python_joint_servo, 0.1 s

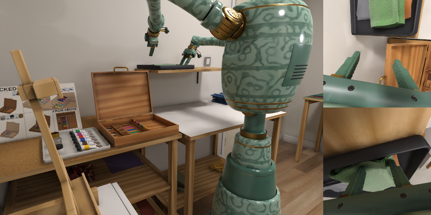R joints 90 9 -81 31 142 -95 -39, 629 -62 373, 1 57 -82, -100 5 2, 50. L joints 143 47 -147 107 92 -31 -39, 575 266 468, 70 -23 -67, -64 22 -74, 70. Torso joints 463. Base. Camera -522 945 397, 80 -56 -23, -57 -82 0
right.servo_j([1.571, 0.152, -1.407, 0.537, 2.480, -1.654, -0.683])
right.gripper.move(0.050)
left.servo_j([2.498, 0.823, -2.566, 1.865, 1.613, -0.533, -0.674])
left.gripper.move(0.070)
torso.move(0.463)
base.move(0.000, 0.000, 0.000)

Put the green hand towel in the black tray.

right.servo_j([1.557, 0.215, -1.414, 0.669, 2.420, -1.554, -0.693])
right.gripper.move(0.048)
left.servo_j([2.497, 0.822, -2.566, 1.864, 1.613, -0.533, -0.674])
